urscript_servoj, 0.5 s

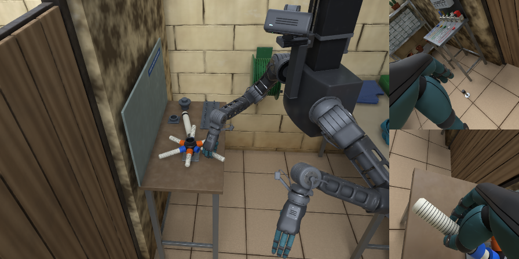R joints 4 35 -31 115 32 -74 -7, 411 -172 900, -12 -20 -97, 70 68 -23, 21, tips 15 30 125, 21 66 125, 4 65 125, -13 64 121. L joints -42 54 53 138 40 -95 63, 345 529 1163, 5 1 -100, -60 -80 -3, 96, tips 15 12 123, 21 -106 124, 4 -106 125, -13 -107 122. Torso joints 491. Base. Camera 679 1019 2054, -11 -77 -62, -98 18 -4
servoj([0.0765, 0.6129, -0.5374, 2.0021, 0.5533, -1.2839, -0.1167]) # right
rq_move(200) # right
set_thumb([0.015, 0.030, 0.125]) # right
set_index([0.021, 0.066, 0.125]) # right
set_middle([0.004, 0.065, 0.125]) # right
set_ring([-0.013, 0.064, 0.121]) # right
servoj([-0.7265, 0.9403, 0.9324, 2.4070, 0.6920, -1.6563, 1.0909]) # left
rq_move(0) # left
set_thumb([0.015, 0.012, 0.123]) # left
set_index([0.021, -0.106, 0.124]) # left
set_middle([0.004, -0.106, 0.125]) # left
set_ring([-0.013, -0.107, 0.122]) # left
set_torso([0.491])
set_base([0.000, 0.000, 0.0000])

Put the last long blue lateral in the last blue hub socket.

servoj([0.1010, 0.6270, -0.5379, 1.9089, 0.6265, -1.2137, -0.2273]) # right
rq_move(238) # right
set_thumb([0.013, 0.048, 0.120]) # right
set_index([0.021, 0.055, 0.122]) # right
set_middle([0.005, 0.061, 0.124]) # right
set_ring([-0.012, 0.061, 0.121]) # right
set_base([0.000, 0.000, 0.0001])
